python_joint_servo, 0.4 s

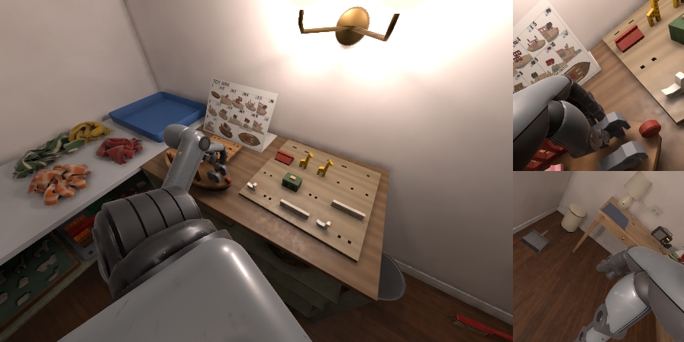R joints 82 120 -67 119 -101 95 -95, 421 -437 341, 0 0 -100, 36 -93 0, 96, tips 17 -13 122, 29 106 123, 6 107 125, -18 107 121. L joints -24 19 47 130 43 -85 -7, 304 562 116, 3 -2 -100, -95 -33 -2, 8, tips 16 -35 123, 25 -59 124, 6 -60 124, -13 -42 57. Torso joints 657. Base. Head 52 46. Camera 100 63 613, 43 55 -72, 78 -62 0
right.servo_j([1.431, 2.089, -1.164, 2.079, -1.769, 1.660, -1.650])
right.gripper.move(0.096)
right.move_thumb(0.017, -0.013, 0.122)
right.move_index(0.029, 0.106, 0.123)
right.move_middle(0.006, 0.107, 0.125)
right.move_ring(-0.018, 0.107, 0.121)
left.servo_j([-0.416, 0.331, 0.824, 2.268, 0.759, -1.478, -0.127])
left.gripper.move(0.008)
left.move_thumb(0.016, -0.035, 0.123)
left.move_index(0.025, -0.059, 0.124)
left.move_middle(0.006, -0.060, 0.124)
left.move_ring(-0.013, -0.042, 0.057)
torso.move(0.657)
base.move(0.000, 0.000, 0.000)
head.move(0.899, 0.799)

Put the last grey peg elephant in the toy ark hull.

left.servo_j([-0.422, 0.318, 0.813, 2.262, 0.749, -1.460, -0.137])
left.gripper.move(0.000)
left.move_thumb(0.021, -0.068, 0.107)
left.move_index(0.023, -0.039, 0.115)
left.move_middle(0.006, -0.044, 0.116)
left.move_ring(-0.013, -0.043, 0.056)
